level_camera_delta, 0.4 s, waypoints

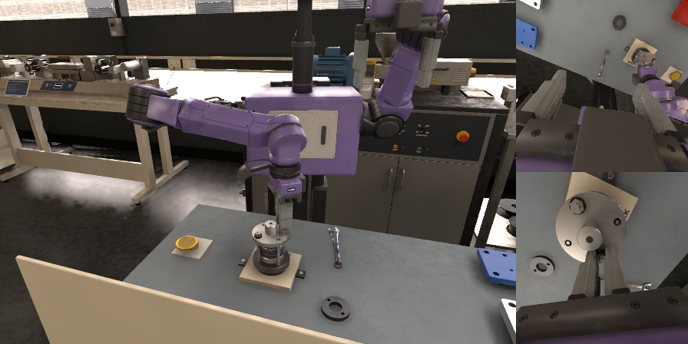R 50 428 660, -1 100 0, -25 0 97, 12. L 217 92 560, 0 100 0, -100 0 7, 94. Base. Camera 557, -1 41 91, 100 2 0

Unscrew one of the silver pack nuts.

R502500501501365499488 L501500500 B500500500
